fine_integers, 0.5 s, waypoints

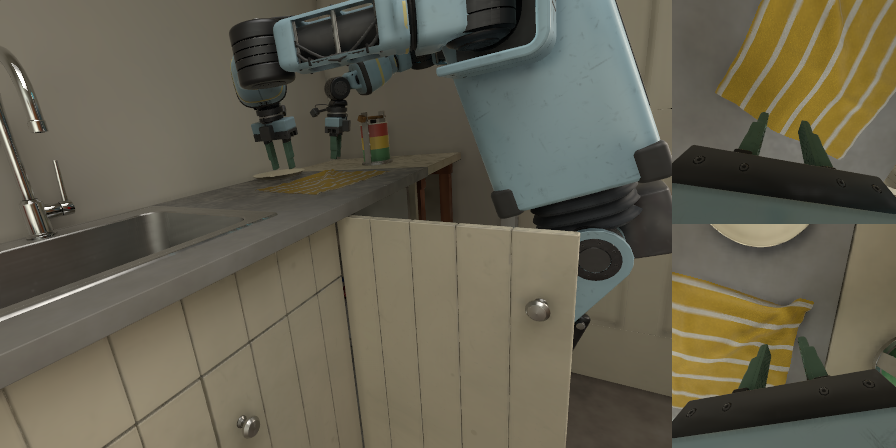R 593 -153 977, 16 2 -99, 32 -95 3, 39. L 582 121 983, 3 -17 -98, -99 -14 -1, 43. Base. Camera -97 839 1064, 57 -78 -26, -82 -56 -12
59327,-15272,97694,30822,5110,2477,3926,58207,12108,98287,22829,-19877,2096,4292,0,0,0

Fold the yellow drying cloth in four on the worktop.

55570,-14417,97561,28430,14178,1802,4097,57389,11937,97955,21176,-21724,1680,4592,-14,0,0
